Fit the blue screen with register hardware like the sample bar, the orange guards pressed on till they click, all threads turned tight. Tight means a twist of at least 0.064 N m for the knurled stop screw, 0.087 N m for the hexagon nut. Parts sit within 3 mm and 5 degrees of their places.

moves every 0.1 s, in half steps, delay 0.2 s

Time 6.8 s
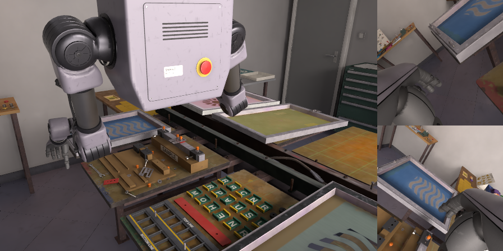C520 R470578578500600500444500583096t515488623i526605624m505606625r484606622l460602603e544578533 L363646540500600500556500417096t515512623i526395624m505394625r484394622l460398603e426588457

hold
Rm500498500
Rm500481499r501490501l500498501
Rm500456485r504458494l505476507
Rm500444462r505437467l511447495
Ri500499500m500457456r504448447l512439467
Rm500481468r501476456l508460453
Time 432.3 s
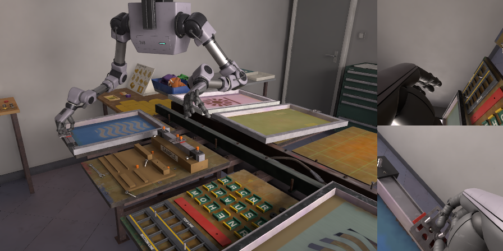C520 R331650628500600501436501424008t515530609i522563610m505543572r489541564l473538558e390588714 L509589527529574439572526565096t515512623i526395624m505394625r484394622l460398603e562577632

R500452500
R500456500
R500472500
hold
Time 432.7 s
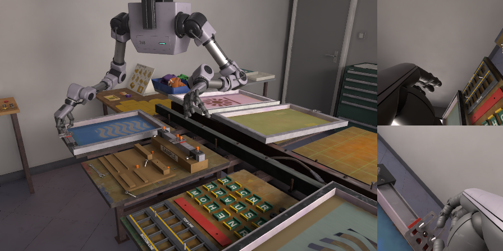C520 R331644628500600501436501424007t515531609i522563610m505543574r489540566l473537559e387587717 L509589527529574439572526565096t515512623i526395624m505394625r484394622l460398603e563577632

hold
hold
B500501500
B501505502
B503511505
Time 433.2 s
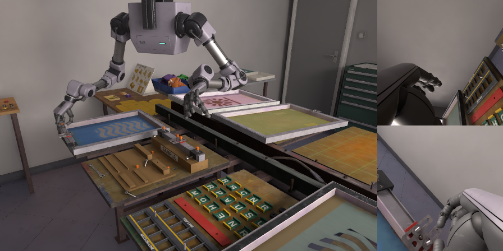C520 R331640628500600501435501424007t515531609i522563610m505543574r489540566l473537560e386586718 L509589527529574439572526565096t515512623i526395624m505394625r484394622l460398603e563577632

B506520509
B508529512
B510537515
B512544518
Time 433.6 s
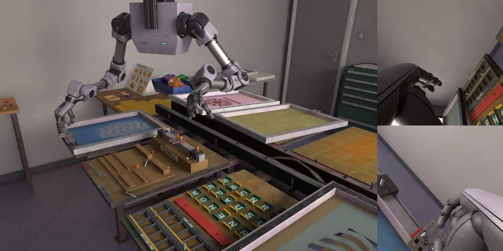C520 R335640624500600501437501423007t515531609i522563610m505543574r489540566l473537560e388586714 L514589525530574439571526566096t515512623i526395624m505394625r484394622l460398603e566577631

B514551521
B515557523
B517563526
B518566528
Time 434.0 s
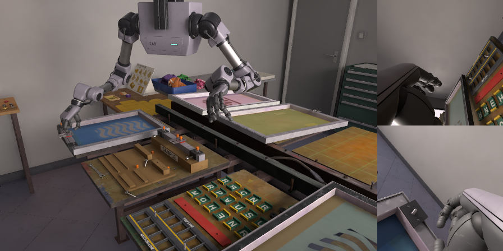C520 R351640606500600501440501420007t515531609i522563610m505543574r489540566l473537560e400586699 L534589516533574441568526569096t515512623i526395624m505394625r484394622l460398603e581577624

B518569529
B518570529
B519573530
B518571529
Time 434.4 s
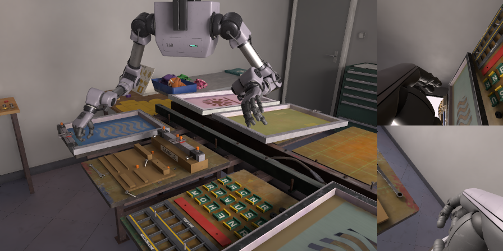C520 R377640579500600501447501415007t515531609i522563610m505543574r489540566l473537560e419586676 L567589504537574443562526574096t515512623i526395624m505394625r484394622l460398603e606577616

B518570529
B518568528
B517565527
B516562526
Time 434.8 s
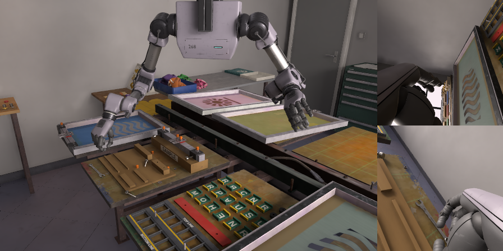C520 R409640553500600501454501411007t515531609i522563610m505543574r489540566l473537560e442586652 L605589494542574447556526579096t515512623i526395624m505394625r484394622l460398603e634577609

B515556524
B513549521
B511543518
B510536515
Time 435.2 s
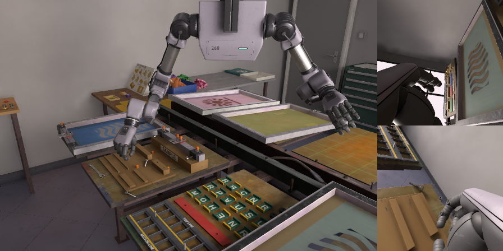C520 R438640532500600501461501408007t515531609i522563610m505543574r489540566l473537560e464586634 L638589488546574450549526583096t515512623i526395624m505394625r484394622l460398603e658577604

B508527511
B505518507
B503510504
hold
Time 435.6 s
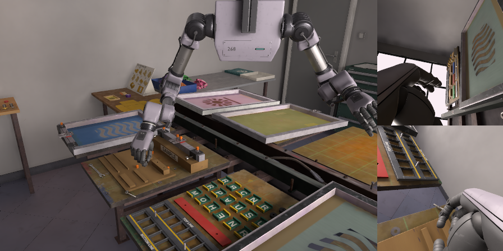C520 R457640520500600501465501406007t515531609i522563610m505543574r489540566l473537560e477586623 L658589485548574452546526585096t515512623i526395624m505394625r484394622l460398603e672577603

hold
hold
hold
hold
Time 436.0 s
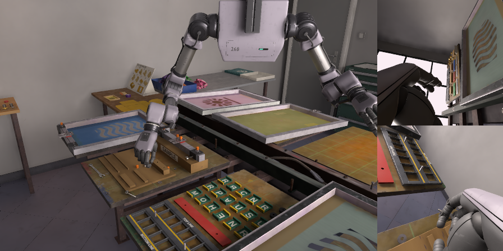C520 R459640518500600501466501406007t515531609i522563610m505543574r489540566l473537560e479586622 L661589485548574453545526586096t515512623i526395624m505394625r484394622l460398603e675577602

hold
hold
R504502498500512500500t500497500i500503500
R510504497500526500500
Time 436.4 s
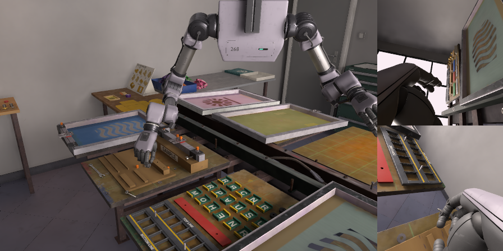C520 R459640519500600501466501406007t515531609i522563610m505543574r489540566l473537560e479586622 L661589485548574453545526586096t515512623i526395624m505394625r484394622l460398603e675577602

R518508496500540500500
R523510494500550500500
R525512492500558500500
R527512490500562500500i500500499
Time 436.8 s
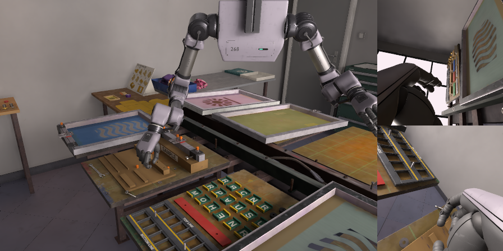C520 R461641518500600501447501415011t515528608i523565610m505543574r489540566l473537560e487589620 L661589485548574453545526586096t515512623i526395624m505394625r484394622l460398603e675577602

R527510492500560502500
R523510494500552502500
R516512495500536500500
R510512497502524500500
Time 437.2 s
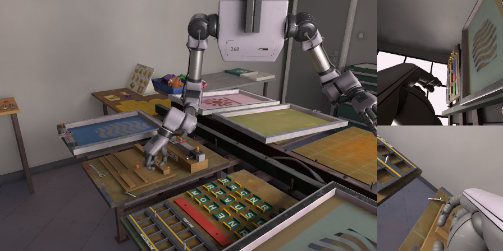C520 R467643516500600500417500444012t515527609i523565609m505543574r489540566l473537560e505595611 L661589485548574453545526586096t515512623i526395624m505394625r484394622l460398603e675577602

R504508498502512500500
hold
hold
hold
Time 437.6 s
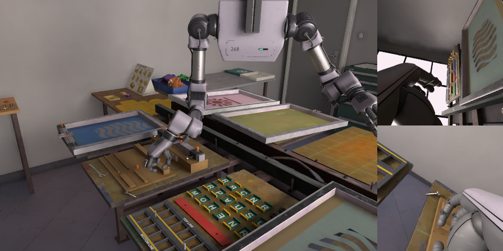C520 R469645516500600501409501458012t515527609i523565609m505543574r489540566l473537560e511596606 L661589485548574453545526586096t515512623i526395624m505394625r484394622l460398603e675577602

hold
hold
R500500502
R498500502
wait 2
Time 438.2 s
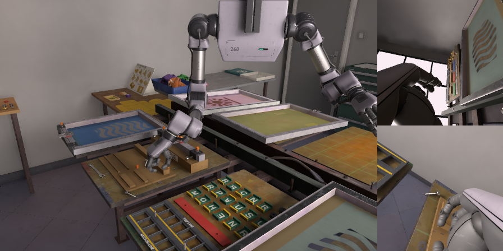C520 R469645516500600501410501457012t515527609i523565609m505543574r489540566l473537560e511596606 L661589485548574453545526586096t515512623i526395624m505394625r484394622l460398603e675577602

hold
R500518502
R500534502
R500546504
R500548502
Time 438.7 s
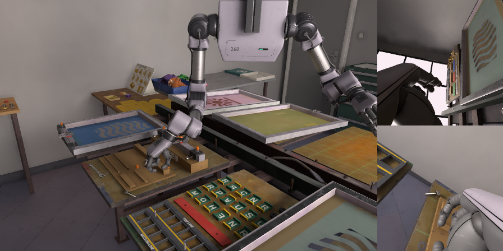C520 R468646516500600501410501457012t515527609i523565609m505543574r489540566l473537560e511596606 L661589485548574453545526586096t515512623i526395624m505394625r484394622l460398603e675577602

R498544502
R500538500
R500530500
R500522500
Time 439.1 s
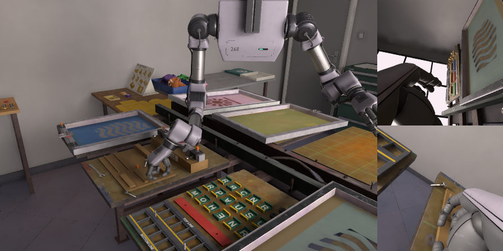C520 R468656517500600501410501457012t515527609i523565609m505543574r489540566l473537560e511596605 L661589485548574453545526586096t515512623i526395624m505394625r484394622l460398603e675577602

R500510500
R500504500
hold
Ri500501501
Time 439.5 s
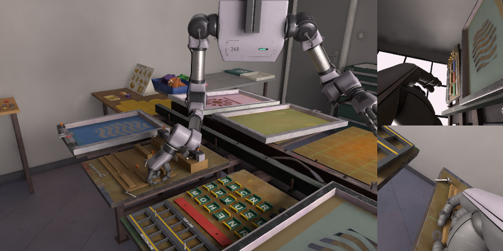C520 R468660517500600501410501457012t515527608i523565609m505543574r489540566l473537560e511596605 L661589485548574453545526586096t515512623i526395624m505394625r484394622l460398603e675577602

Rt501501501i500499501
Rt501505501i500496501
Rt500505500
Ri500495500
Ri500495500
Rt500502500i500495500
R502504502500500500500i500496500
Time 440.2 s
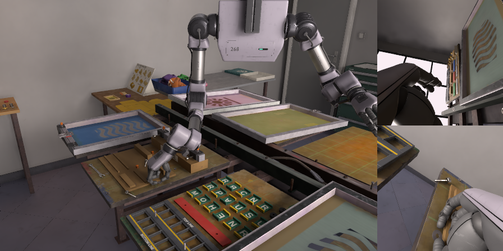C520 R468660516500600500410500457006t515531608i522561609m505543574r489540566l473537560e511596605 L661589485548574453545526586096t515512623i526395624m505394625r484394622l460398603e675577602

Rt500498500i500500501
R502504502t500501499i500498499m500500499r500500499l500500499
Rt501503499i500497498m500500497r500500497l500500497
R502502502t501504499i500496498
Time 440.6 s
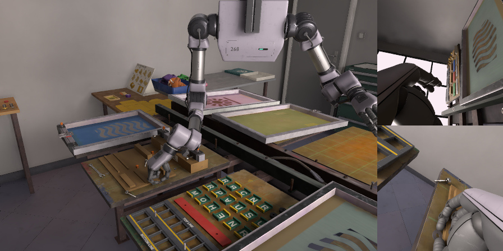C520 R468660516500600500410500457004t515532608i522558609m505543574r489540566l473537560e511596605 L661589485548574453545526586096t515512623i526395624m505394625r484394622l460398603e675577602

R502494500m500500497r500500497
R504486496t500504499m500500497r500500497l500500498
R505476492m500500497l500500498
R505466490m500500497r500500497l500500498
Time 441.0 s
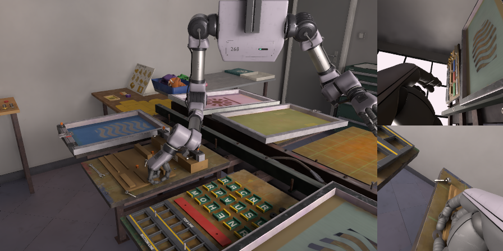C520 R468660516500600500410500457004t516532608i522558609m505543571r489540563l473537557e511596605 L661589485548574453545526586096t515512623i526395624m505394625r484394622l460398603e675577602

R505446492m500500497l500501498
R505432494
R502436496m500501498r500501498l500501498
R500452498
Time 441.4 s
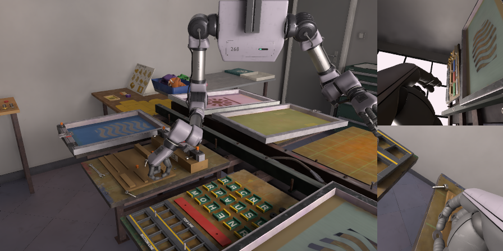C520 R469653515500600500410500457004t515532608i522557609m505543567r489540559l473538554e512596604 L661589485548574453545526586096t515512623i526395624m505394625r484394622l460398603e675577602

R500472500
R500488500
hold
R500500500
